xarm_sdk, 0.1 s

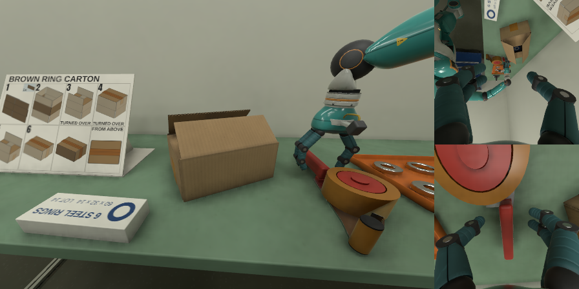R 494 -327 43, 1 1 -100, 25 97 1, 75, tips 0 -47 145, 12 45 147, -12 46 147. L 446 243 399, 10 -66 -74, 99 1 13, 70, tips 0 44 145, 12 -43 146, -12 -43 147. Base. Head -8 22. Camera 200 -13 232, 92 -13 -37, -14 -99 0
right.set_servo_cartesian([494.1, -327.4, 43.2, 179.4, 0.2, 165.4])
right.set_gripper_position(507)
right.move_thumb(0.0, -46.8, 145.1)
right.move_index(11.5, 45.4, 146.5)
right.move_middle(-11.5, 45.5, 146.5)
left.set_servo_cartesian([445.8, 242.7, 398.7, 169.8, 41.2, 83.6])
left.set_gripper_position(472)
left.move_thumb(0.0, 44.4, 145.4)
left.move_index(11.5, -43.0, 146.5)
left.move_middle(-11.5, -42.6, 146.5)
base.move(0.0, 0.0, 0.0)
head.move(-7.9, 22.0)

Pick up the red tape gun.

right.set_servo_cartesian([494.2, -327.6, 38.5, 179.4, 0.4, 165.4])
right.set_gripper_position(511)
right.move_thumb(0.0, -46.9, 145.0)
right.move_index(11.5, 45.4, 146.8)
right.move_middle(-11.5, 45.1, 146.8)
left.set_servo_cartesian([445.9, 242.7, 398.9, 169.8, 41.2, 83.7])
left.set_gripper_position(475)
left.move_thumb(0.0, 44.1, 145.4)
left.move_index(11.5, -43.0, 146.2)
left.move_middle(-11.5, -42.9, 146.6)
base.move(0.1, -0.1, 0.0)
